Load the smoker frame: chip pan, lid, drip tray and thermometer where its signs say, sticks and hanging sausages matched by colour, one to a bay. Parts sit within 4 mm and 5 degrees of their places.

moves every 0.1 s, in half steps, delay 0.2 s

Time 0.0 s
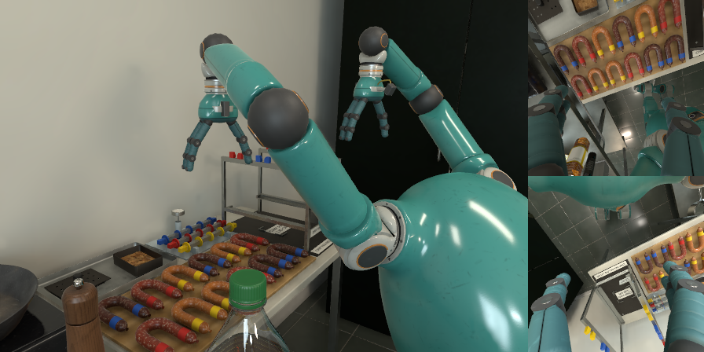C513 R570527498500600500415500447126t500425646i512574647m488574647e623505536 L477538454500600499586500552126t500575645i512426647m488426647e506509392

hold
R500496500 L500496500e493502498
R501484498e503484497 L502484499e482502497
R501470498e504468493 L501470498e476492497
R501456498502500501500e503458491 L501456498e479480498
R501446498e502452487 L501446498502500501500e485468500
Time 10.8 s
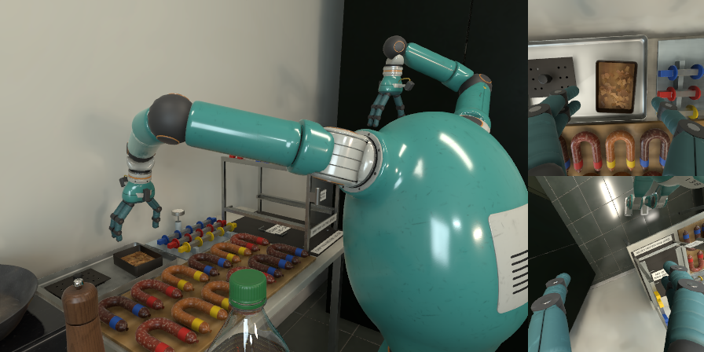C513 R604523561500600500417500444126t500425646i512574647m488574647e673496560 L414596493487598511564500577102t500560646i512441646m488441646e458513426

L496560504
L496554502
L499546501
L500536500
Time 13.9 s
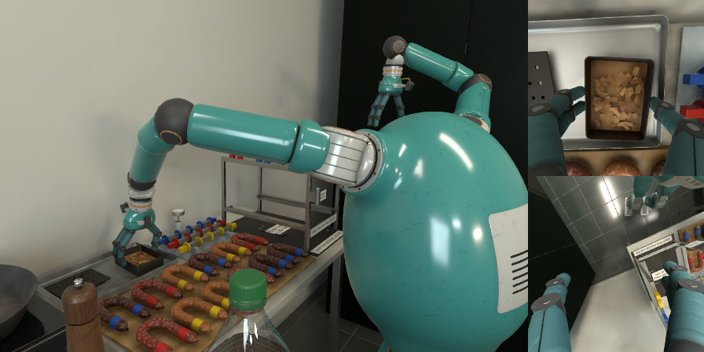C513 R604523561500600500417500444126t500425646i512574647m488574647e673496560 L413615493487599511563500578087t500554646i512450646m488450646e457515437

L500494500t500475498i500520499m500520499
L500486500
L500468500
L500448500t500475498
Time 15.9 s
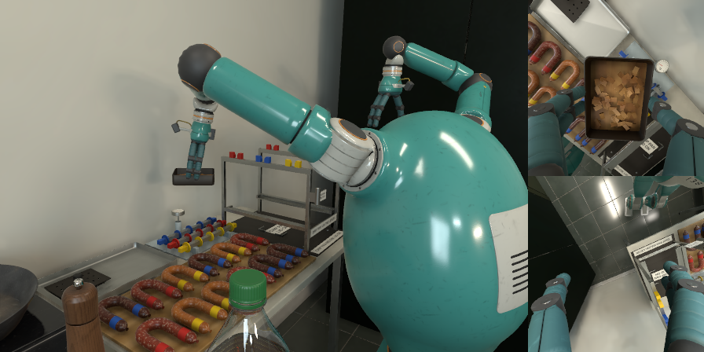C513 R604524561500600500417500444126t500425646i512574647m488574647e673495559 L452557519483598497484500599084t500552646i512451647m488451647e468488445

L579444553500464500500
L579448556501464499500
L581454557501464499500e556476563
L584458557501464501500
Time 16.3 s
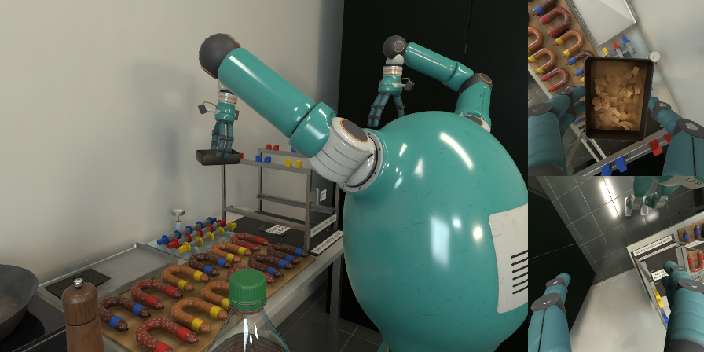C513 R604523561500600500417500444126t500425646i512574647m488574647e673495560 L469545530484598493459500591084t500552646i512451647m488451647e477482458

L584468557501464501500
L587474560501464499500
L585486558501464499500
L582494558500464500500
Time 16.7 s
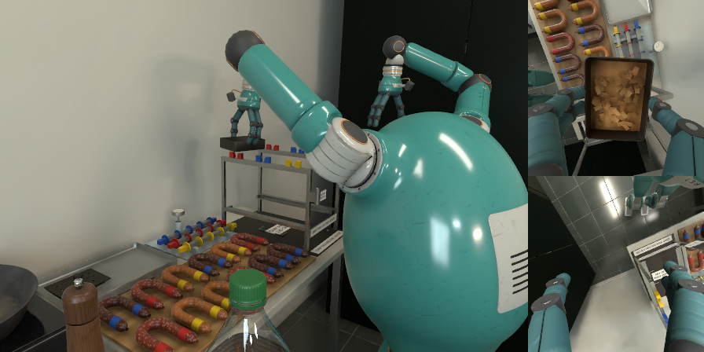C513 R604523561500600500417500444126t500425646i512574647m488574647e672496560 L488537543487598489435500576084t500552646i512451647m488451647e490478473

L582506558501470501500
L584524560501480501500
L571548553
L554574542501498499500e537538543
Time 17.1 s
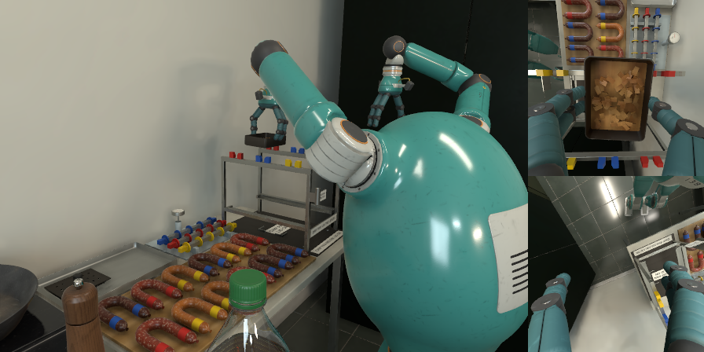C513 R604523561500600500417500444126t500425646i512574647m488574647e672496560 L506537556490598486419500558084t500552646i512451647m488451647e504481488

L532590533
L516598526
L506606522
L502606518
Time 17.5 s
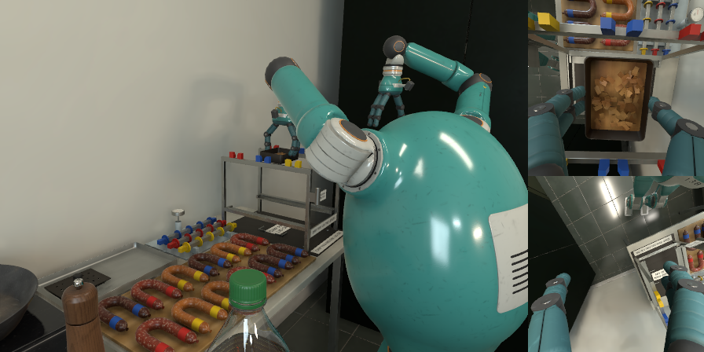C513 R604523561500600500417500444126t500425646i512574647m488574647e673496560 L516554564490599486417500556084t500552646i512451647m488451647e513490498

L499606513
L497606506
L499604501
L499600501
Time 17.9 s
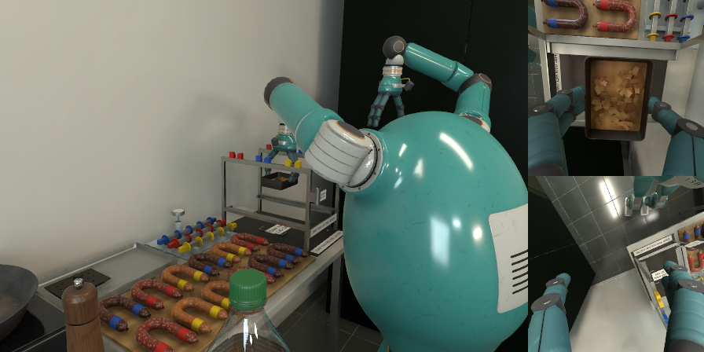C513 R604523561500600500417500444126t500425646i512574647m488574647e673496560 L517577568491599486417500556084t500552646i512451647m488451647e512502503

L499580501
L500556500
L500528500
L501510499500502500500
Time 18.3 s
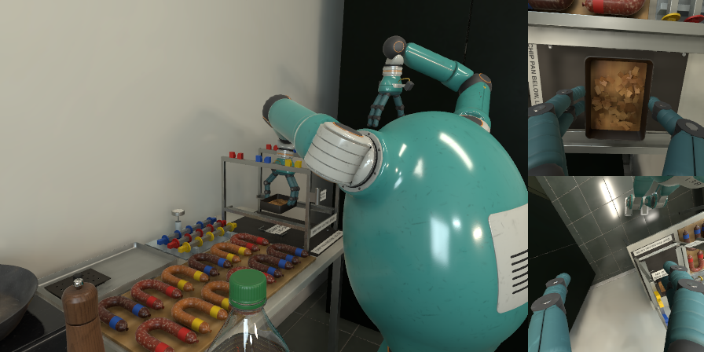C513 R604523561500600500417500444126t500425646i512574647m488574647e673496560 L517597568491599486417500556084t500552646i512451647m488451647e511514506

hold
hold
hold
L504502498
L507510496
